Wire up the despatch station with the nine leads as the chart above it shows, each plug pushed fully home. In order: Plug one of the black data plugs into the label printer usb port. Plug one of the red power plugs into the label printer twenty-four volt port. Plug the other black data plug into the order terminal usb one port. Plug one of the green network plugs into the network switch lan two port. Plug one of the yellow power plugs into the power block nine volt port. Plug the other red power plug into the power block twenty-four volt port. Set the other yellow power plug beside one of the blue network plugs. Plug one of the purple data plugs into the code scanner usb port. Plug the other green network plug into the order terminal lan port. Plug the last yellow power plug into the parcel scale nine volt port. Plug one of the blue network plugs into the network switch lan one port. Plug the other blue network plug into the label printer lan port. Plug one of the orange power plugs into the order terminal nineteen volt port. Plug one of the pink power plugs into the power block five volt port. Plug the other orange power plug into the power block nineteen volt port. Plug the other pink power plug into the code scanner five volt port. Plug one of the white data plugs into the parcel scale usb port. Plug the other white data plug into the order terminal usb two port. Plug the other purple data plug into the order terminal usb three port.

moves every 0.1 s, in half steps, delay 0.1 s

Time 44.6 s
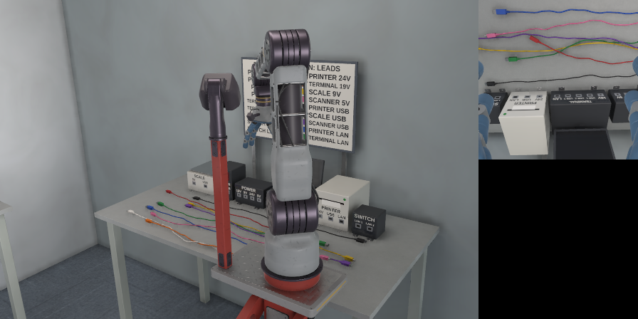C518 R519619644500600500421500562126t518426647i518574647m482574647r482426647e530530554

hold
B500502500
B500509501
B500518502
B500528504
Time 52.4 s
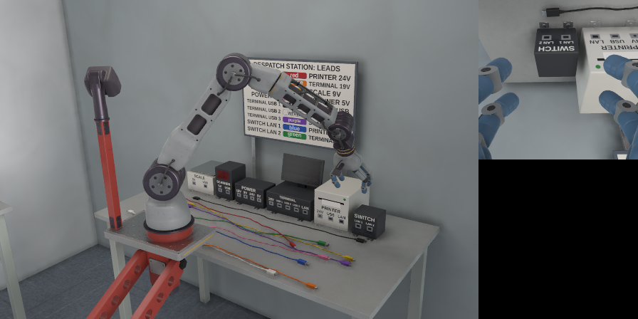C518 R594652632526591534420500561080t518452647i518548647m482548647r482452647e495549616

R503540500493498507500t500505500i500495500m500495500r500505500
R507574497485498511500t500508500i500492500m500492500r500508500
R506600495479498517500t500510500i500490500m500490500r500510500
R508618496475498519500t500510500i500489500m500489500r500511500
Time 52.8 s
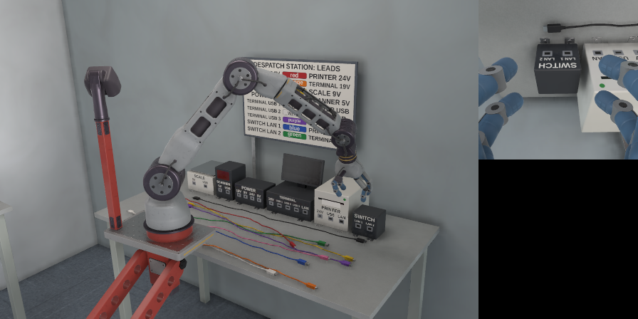C518 R595664631520594527420500560068t518458647i518542647m482542647r482458647e500553617

R507620493472498519500t500510500i500489500m500489500r500512500
R509620494472498519500t500510500i500488500m500488500r500512500
R509612494474498516500t500511500i500488500m500488500r500511500
R505586496481498513500t500506498i500492498m500492498r500507498
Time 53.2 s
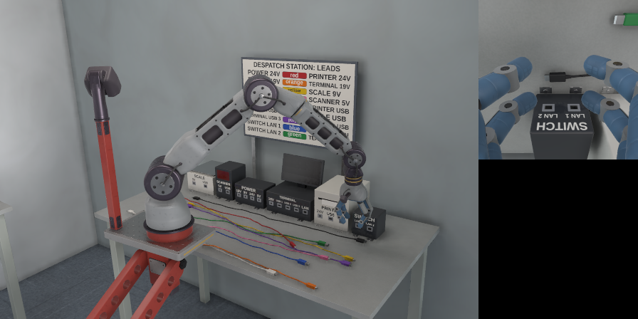C518 R596692629504600506419500558037t518474647i518527647m482527647r482474647e518572623

R502554497487500508500t500518494i500475491m500475491r500524491
R501526498493500503500t500502500i500498500m500498500r500502500
Rt500508498i500488497m500488497r500512497
Rt500493503i500510504m500510504r500490504
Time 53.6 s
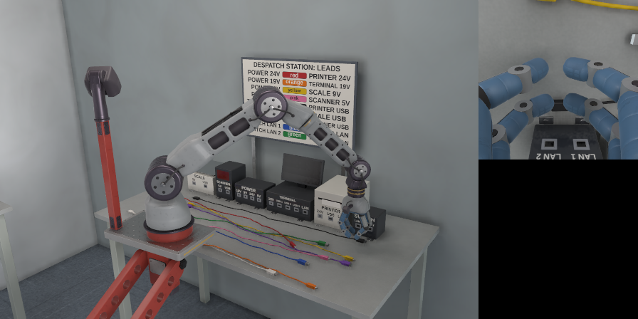C518 R596699628500600500418500558015t518483645i518514644m482514644r482486644e522578625

Rt500495502
R499498502500502500500i500509503m500509503r500491503
R494492505500510500500t500495501i500507501m500507501r500493501
R485484514500520500500t500493500i500508500m500508500r500492500
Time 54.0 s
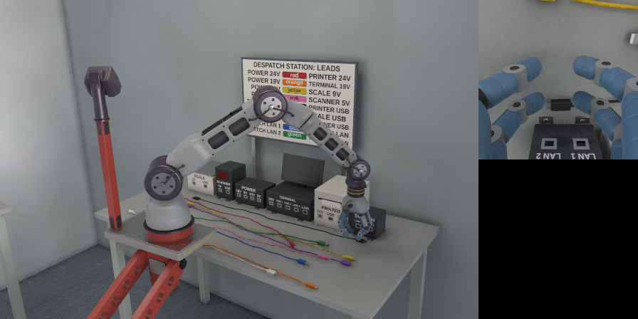C518 R596699629500600500420500560029t518477647i518522647m482522647r482478646e521577625

R473472525500538500500t500490500i500510500m500510500r500490500
R461460534500554500500t500490500i500511500m500511500r500489500
R455454539500562500500t500489500i500511500m500511500r500489500
R454454541499564502500t500489500i500511500m500511500r500489500
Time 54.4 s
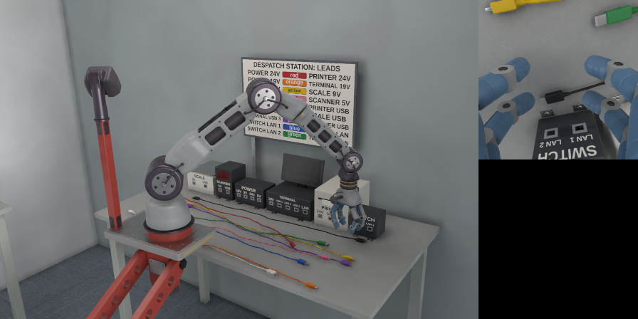C518 R588691636501600500446500584054t518465647i518534647m482534647r482465647e515568628

R455454539500564503500t500490500i500511500m500511500r500489500
R454452541502564501500
R454452541500564500500
R454454541500564500500
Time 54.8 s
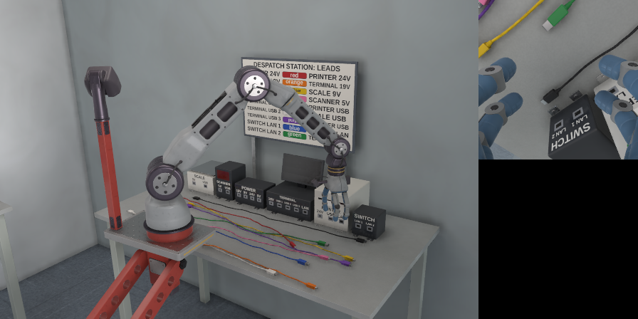C518 R579681644501600500490500599073t518455647i518545647m482545647r482455647e506559632

R455454539502564501500
R455454539502564501500
R455454539499562502500
R458456539499560502500
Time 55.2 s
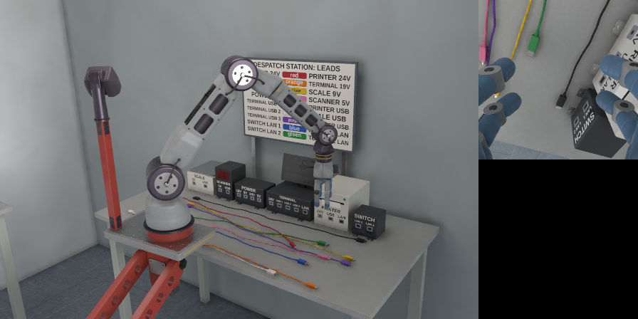C518 R570673652501600500530500595074t518455647i518545647m482545647r482455647e498553634

R467466530502546501500
R479478519502530501500
R489490509500516500500
hold
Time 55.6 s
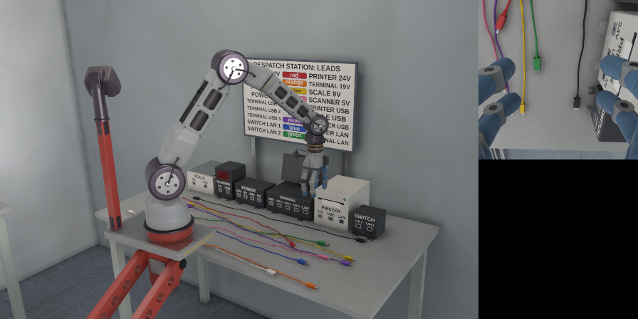C518 R564666658500600500557500582074t518455647i518545647m482545647r482455647e490548636

hold
hold
hold
R506508495500490500500t500502500i500499500m500499500r500502500
R512516489500478500500t500505500i500495500m500495500r500505500
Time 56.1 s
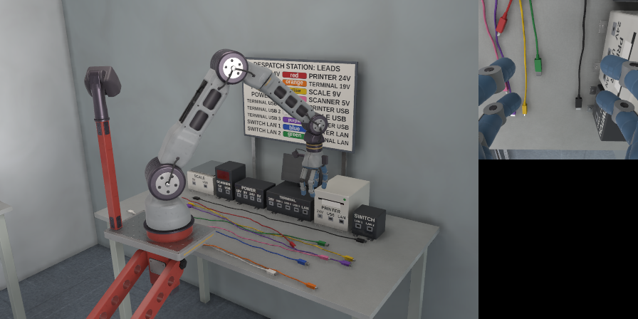C518 R564666657500600500558500582074t518455647i518545647m482545647r482455647e490548636

R521530481500460500500t500508500i500492500m500492500r500509500
R527540475500446500500t500510500i500489500m500489500r500511500
R533546470499438502500t500511500i500489500m500489500r500511500
R533546467500436500500t500511500i500488500m500488500r500511500
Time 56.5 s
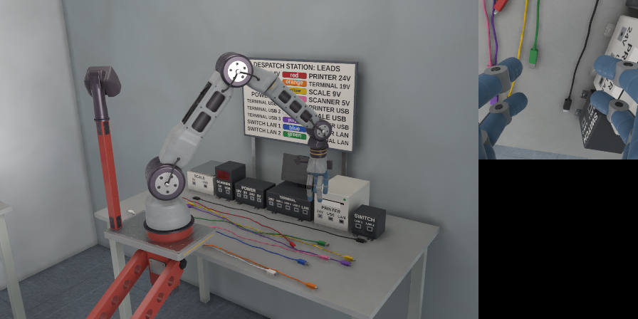C518 R569673653500600500529500596055t518465647i518536647m482536647r482465647e498553635

R532548469500436500500t500511500i500488500m500488500r500511500
R532546469500436500500t500505500i500494500m500494500r500505500
R533548470500436500500t500504500i500495500m500495500r500505500
R535546468500436500500t500509497i500488496m500488496r500512496
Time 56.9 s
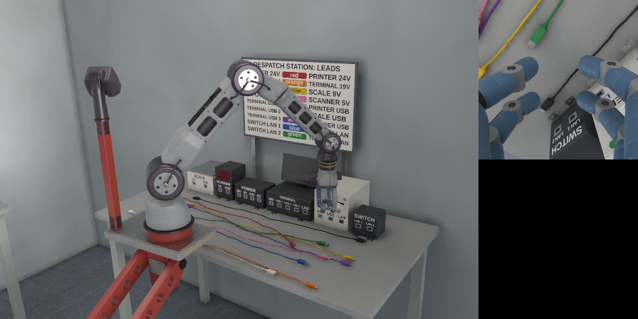C518 R576683646499600500482500598032t518476647i518525647m482525647r482475647e506560633

R540548464500434500500t500502500i500498500m500498500r500501500
R545546456500436500500r500499501
R556544444498438499500
R564540440500442497500
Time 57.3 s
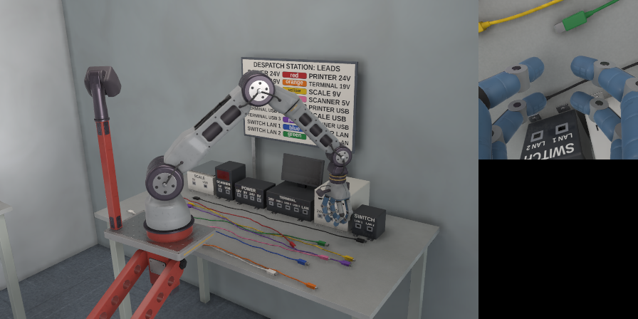C518 R583692639499600500444499583025t518480646i518520646m482520646r482479646e513567630

R556530449501454498500t500499500
R538518463500470500500
R517508483498486499500
R506502495
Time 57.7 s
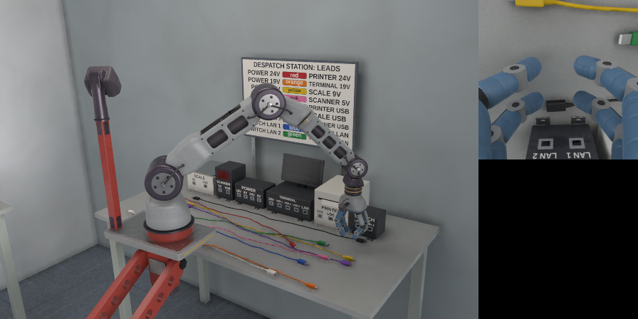C518 R594698629499600500420500560028t518478647i518522647m482522647r482478647e521576625

hold
R500500500
R500500503
R510506514
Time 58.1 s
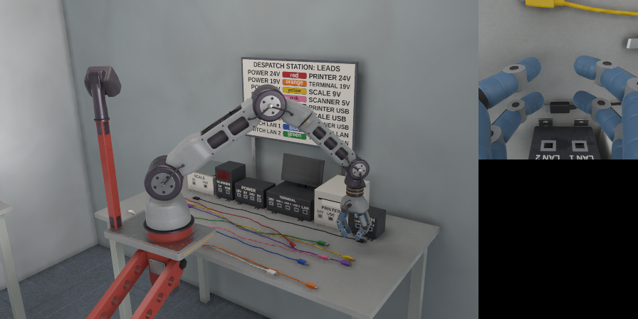C518 R595698628500600499419501558028t518478647i518522647m482522647r482478647e521577625

R521512529
R536522552502500501500
R548530568
R541542560
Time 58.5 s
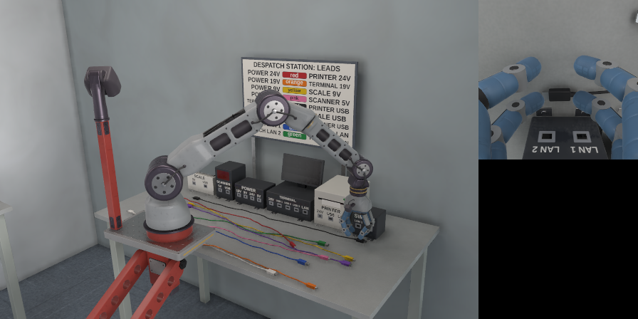C518 R601702636500600500419500558028t518478647i518522647m482522647r482478647e524581628

R526546536501500498500
R513540516
R502532504
R492516490
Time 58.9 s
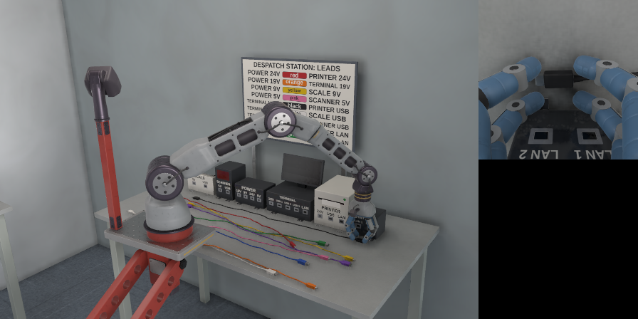C518 R606711643500600500419500558028t518478647i518522647m482522647r482478647e529593633

R485506480
R481498475
R478500472
R478500472
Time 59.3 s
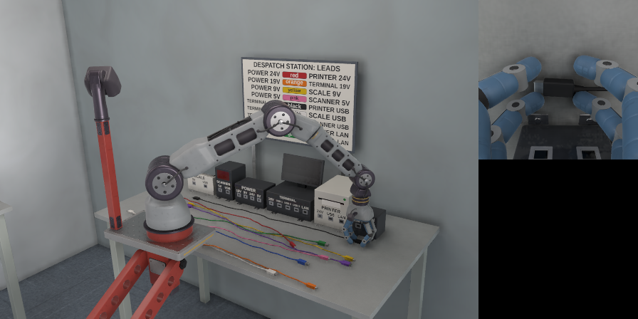C518 R602712638500600500419500558028t518478647i518522647m482522647r482478647e528590630

R483498476
R490482486
R497466498500504500500
R494456508500522500500
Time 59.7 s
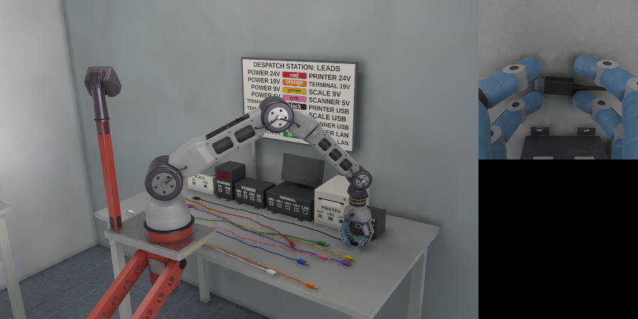C518 R599708635501600500419500559028t518478647i518522647m482522647r482478647e526585628

R486460517499542502500
R482472522500556500500
R479488522500562500500
R479494522500564500500
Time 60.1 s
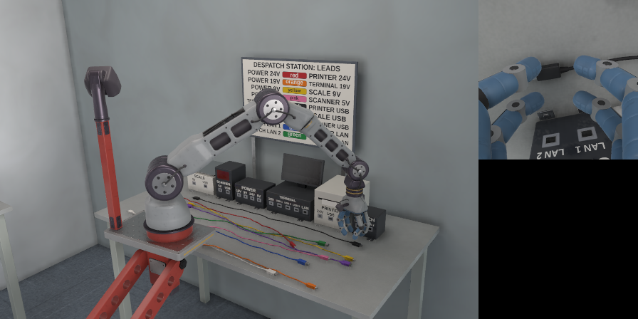C518 R596702639501600500446500584028t518478647i518522647m482522647r482478647e523580630

R478496524500564500500
R477496523500564500500
R478494521500564500500
R479496522502564501500
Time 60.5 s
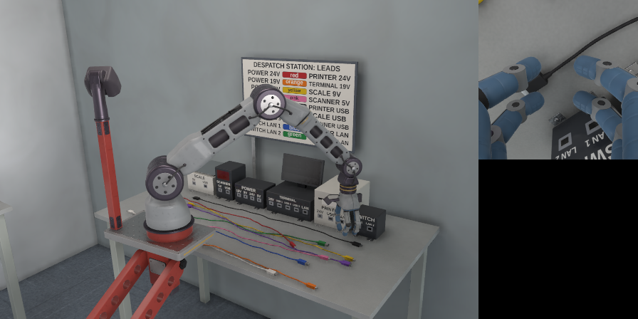C518 R592701643501600500484500599028t518478647i518522647m482522647r482478647e521577632

R479496522502566501500
R478496521500566500500
R479494522500564500500
R478496524500564500500
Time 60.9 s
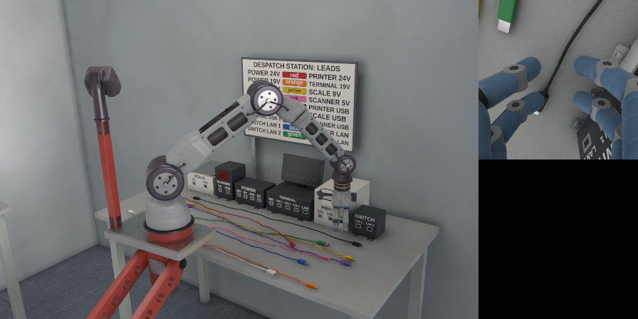C518 R587700648501600500537500593028t518478647i518522647m482522647r482478647e518574636

R479496522500560500500
R484496516500548500500
R490496510500532500500
R494498505500516500500
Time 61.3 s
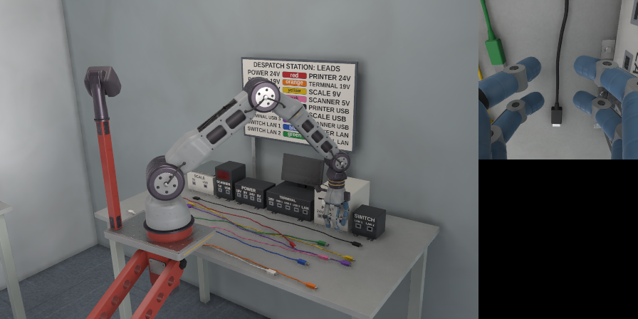C518 R584700652501600500565500576028t518478647i518522647m482522647r482478647e516572637

hold
hold
hold
R511506491
R525512478
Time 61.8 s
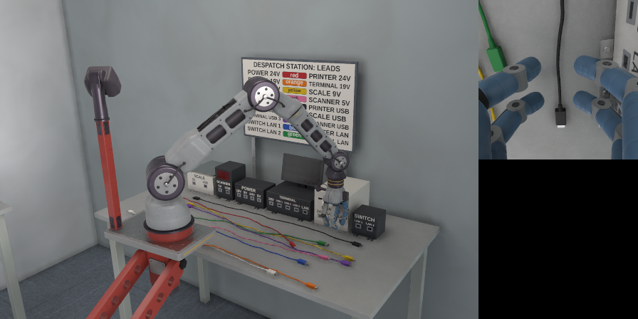C518 R583699652501600500569500573028t518478647i518522647m482522647r482478647e516572637

R545522461500498503500
R557530450
R551542455
R531544473500498500500
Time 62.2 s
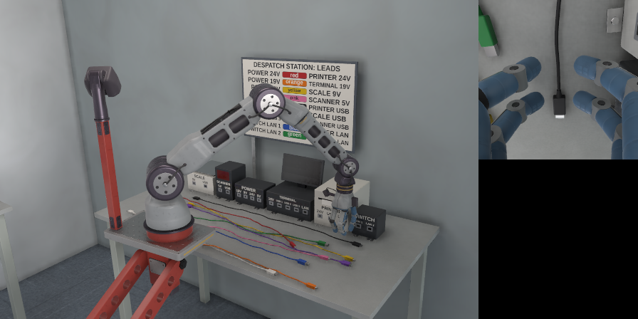C518 R593705643499600500568500573028t518478647i518522647m482522647r482478647e523581633

R514540488
R503530495
R501516498
hold
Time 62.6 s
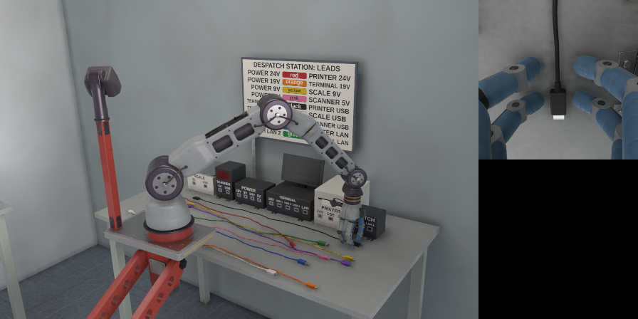C518 R596712641499600500567500574028t518478647i518522647m482522647r482478647e526586632

hold
Rt500504500i500496500m500497500r500504500
R500504500t500505500i500495500m500495500r500505500
Rt500505500i500495500r500505500
Rt500505500i500495500m500495500r500505500
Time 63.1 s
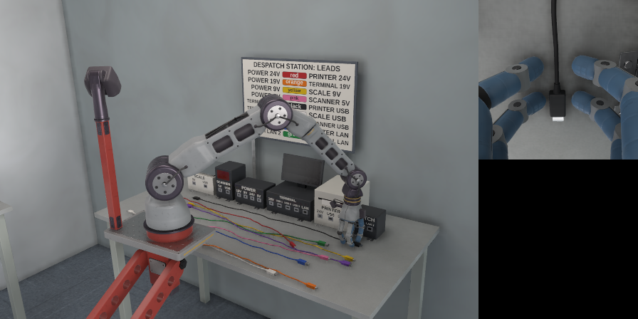C518 R596712641500600500567500574020t518482647i518518647m482519646r482481647e526586632

Rt500505500i500495500m500495500r500505500
Rt500505500i500495500m500495500r500505500
Rt500504500i500495500m500500501r500501500
Rt500504498i500493497m500492497r500508497
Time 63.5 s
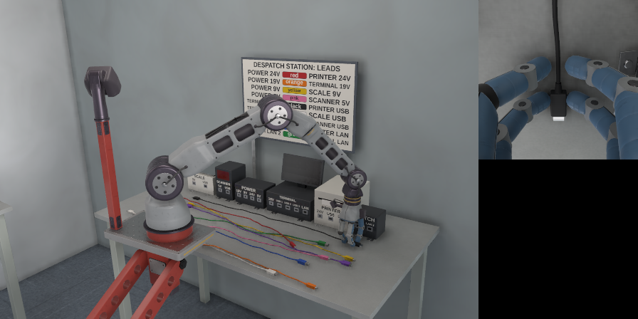C518 R596712641500600500567500574009t518488647i518513647m482515647r482484647e526586632

Rt500511494i500484491m500481491r500519491
Rt500517490i500475485m500471484r500529484
Rt500516491i500478487m500470483r500531483
Rt500515492i500479488m500470484
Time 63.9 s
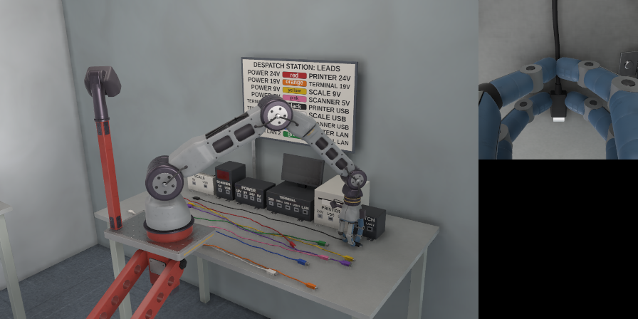C518 R596712641500600500567500574000t518494643i518504642m482513645r482486645e526586632

Rr500531484
hold
Rm500469484
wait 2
R500484500
R497462500r500531483
R493432503500490500500m500469483
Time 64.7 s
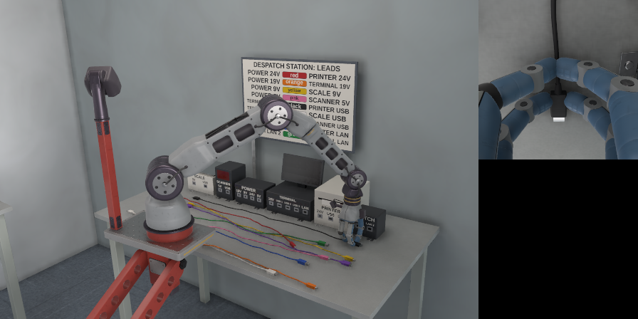C518 R596710641500600500567500574000t518494644i518504642m482513646r482486646e525584632

R487420505500476500500
R476438510500458500500
R465470515499444502500
R461490517499436502500
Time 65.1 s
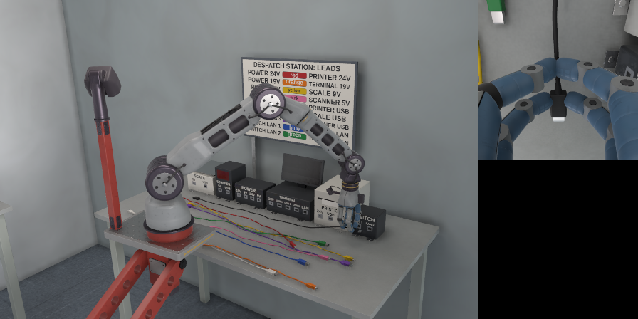C518 R593697642500600500554500584000t518494644i518504642m482513646r482486646e520576632

R461492517502434501500
R463494518502434501500
R463494518500434500500
R461494517499434502500
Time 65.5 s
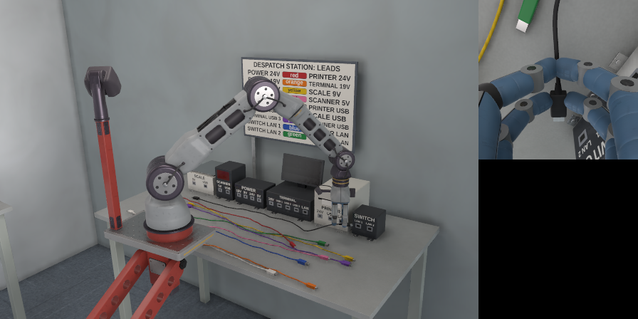C518 R584696646499600500503500600000t518494644i518504642m482513646r482486646e514569634

R461492517499434502500
R461494517500434500500
R461492517500436500500
R463494518500436500500
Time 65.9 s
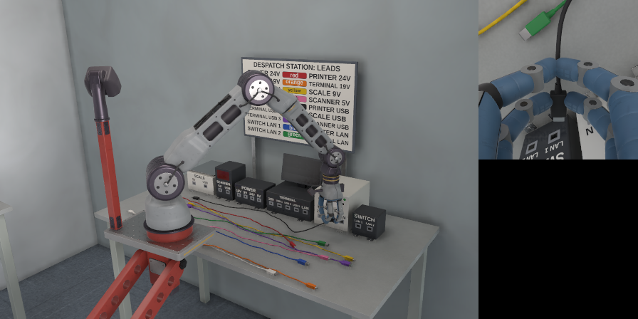C518 R576694650500600499457501590000t518494644i518504642m482513646r482486646e510564637

R466500520500436500500t500516492i500479488
R482526529500446500500
R498548538500462500500
R510554534500480500500t500516491i500478487r500532483
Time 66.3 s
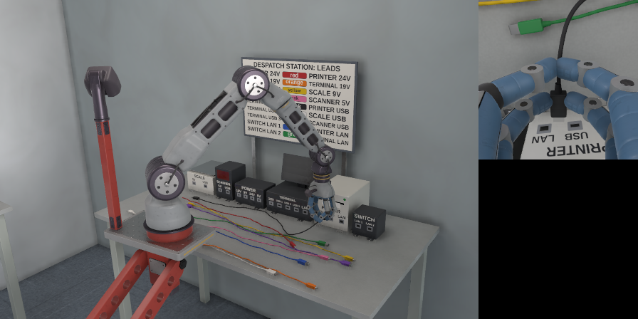C518 R570697655500600499424501565000t518495644i518504643m482513646r482486646e510565641

R511540522
R508524513
hold
hold
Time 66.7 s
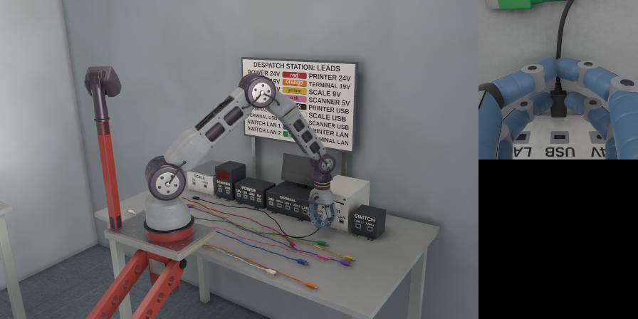C518 R572704659500600499420501560000t518495644i518504643m482513646r482486646e513570643

hold
hold
R505498506499500502500
R512496514
R516496519500500503500
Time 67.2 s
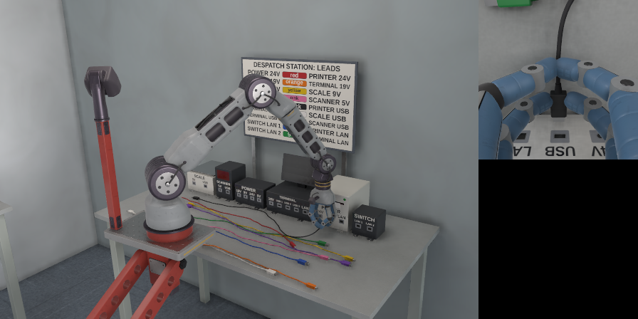C518 R574704661500600498420501560000t518495644i518505643m482513646r482486646e513570644

R513496519
R513498516
R510500514500498500500
R511500512
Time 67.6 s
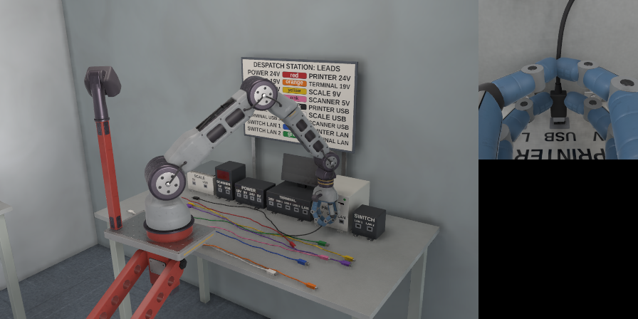C518 R576703664499600499420500560000t518495644i518505643m482513646r482486646e514572645

R510500514
R510500514
R511498515
R511498512
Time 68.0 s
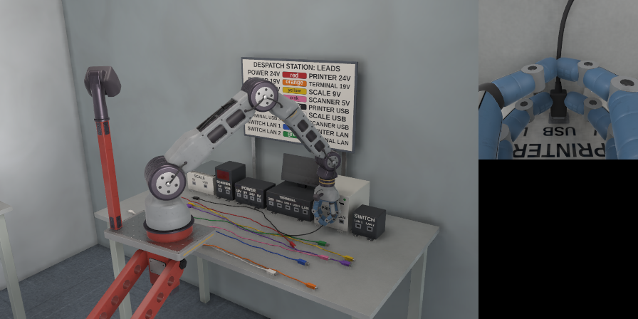C518 R577703666498600499420500560000t518495644i518504643m482513646r482487646e515574646

hold
hold
hold
R505500503t500509495i500486493m500477489r500524489
R503500502t500497500i500502500m500493497r500508497
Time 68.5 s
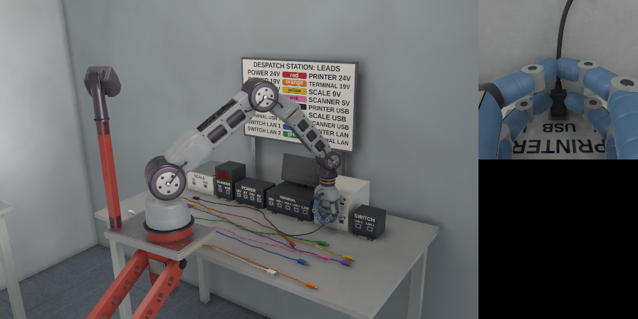C518 R577703666498600499420500560000t518494644i518505643m482513646r482486646e515574647

Rt500488502i500513503m500504500r500496500
Rt500488502i500514503m500506500r500494500
R502500501i500511503m500505501
hold
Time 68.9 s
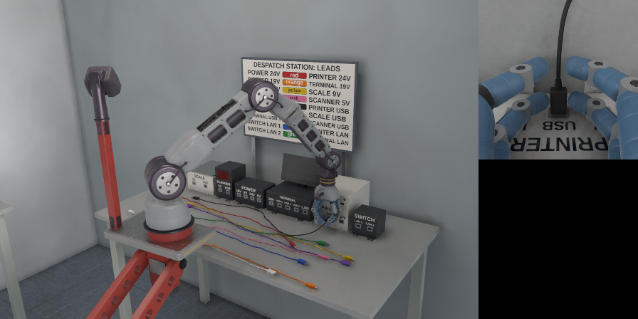C518 R578703667499600499420500560019t518482646i518517646m482518646r482481646e515574647

hold
Rm500499500r500500501
Rr500501500
Rr500501500
R501500498
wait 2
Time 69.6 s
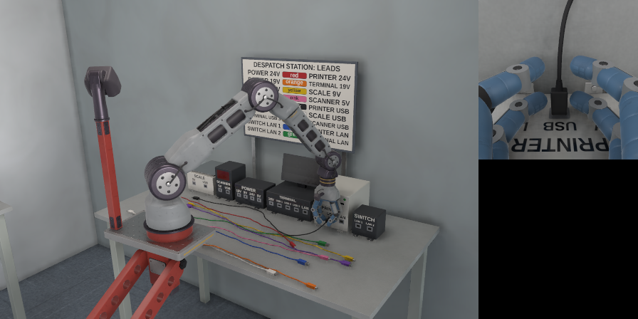C518 R578703666499600499420500560021t518481646i518519646m482519647r482481647e515574646

hold
R496482495t500496500i500504500m500504500r500496500
R489462488500502500500t500493500i500508500m500507500r500493500
R469448468500510500500t500490500i500510500m500510500r500490500
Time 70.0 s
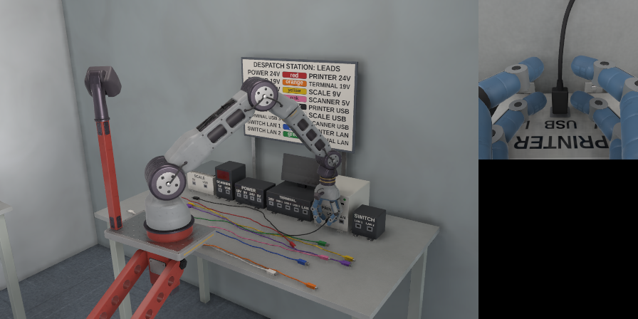C518 R577700665499600499420500560029t518477646i518522646m482522647r482478647e513571645

R450452453500520500500i500508500m500508500
R446470462500538500500
R453494487499556502500
R457506502499564502500
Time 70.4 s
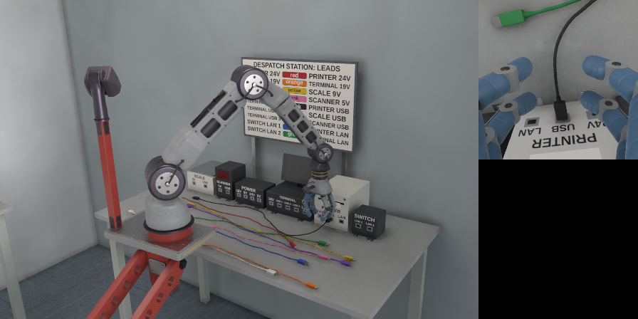C518 R568693658499600499434500575043t518470646i518530647m482529647r482471647e507562641

R457508502500566500500
R457508502500566500500
R458508505500566500500
R458508505500566500500
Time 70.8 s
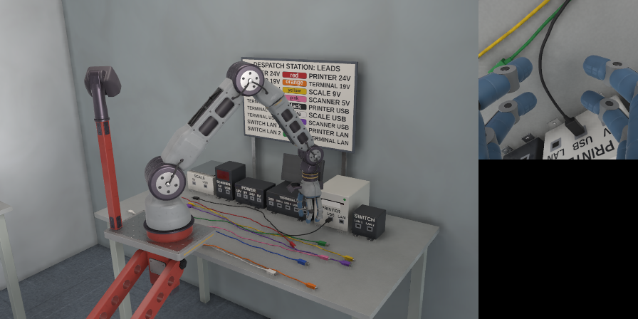C518 R558695659499600500482500598044t518470646i518530647m482530647r482470647e502558642

R459506503500566500500
R459506503500566500500
R459508503500566500500
R456508503500566500500
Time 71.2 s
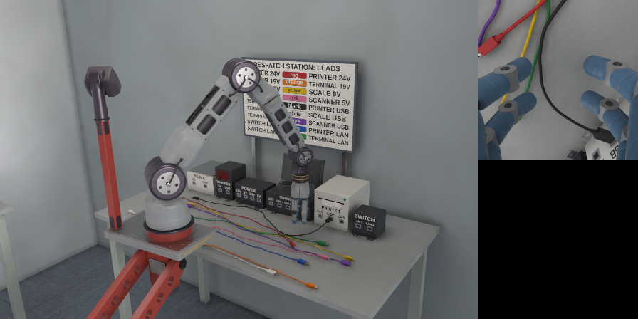C518 R549697660499600500530500595044t518470646i518530647m482530647r482470647e499556642

R456508503500566500500
R456508503500566500500
R459508503500566500500
R459506503498566499500
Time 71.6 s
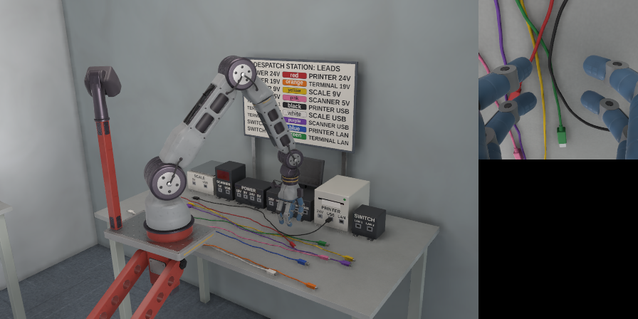C518 R541698660500600501567500574044t518470646i518530647m482530647r482470647e497554643

R462506502500562500500
R467506501500548500500
R480504501499532502500
R490502500499516502500
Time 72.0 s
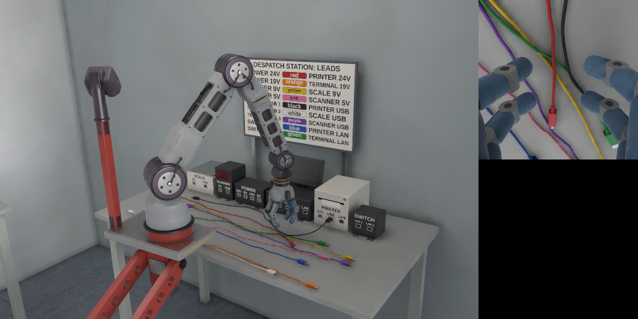C518 R533699661500600500591500541044t518470646i518530647m482530647r482470647e494552645

hold
hold
R500500500500500500500
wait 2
R504504491t500501500i500498500m500498500r500502500
R510510475t500505500i500495500m500494500r500505500
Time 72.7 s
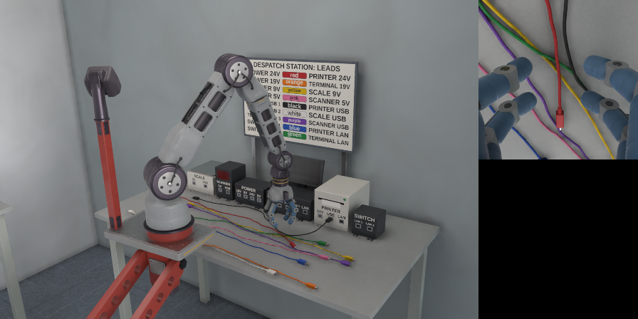C518 R533700660500600500592500538043t518470646i518530647m482529647r482471647e494552644

R521518453t500508500i500492500m500491500r500508500
R528526439501502498500t500507500i500495500m500494500r500505500
R528534439t500505500i500495500m500494500r500505500
R521538449t500504500i500495500r500505500
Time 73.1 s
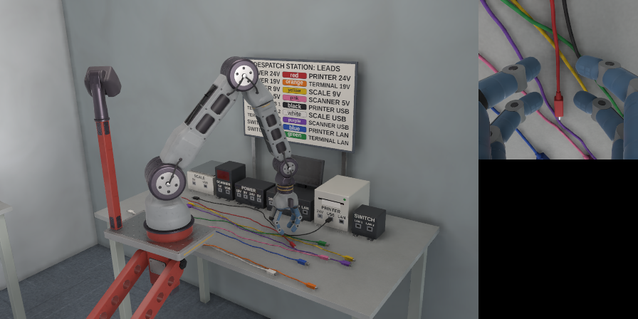C518 R538705649500600501593500538028t518479646i518523647m482521647r482478647e500556638

R513536470t500503499i500495499m500494498r500505499
R506528487t500510497i500485495m500484494r500515495
R509516501498498499500t500499500i500499500m500499500r500501500
R513504506500494500500t500505499i500492498m500493498r500508498
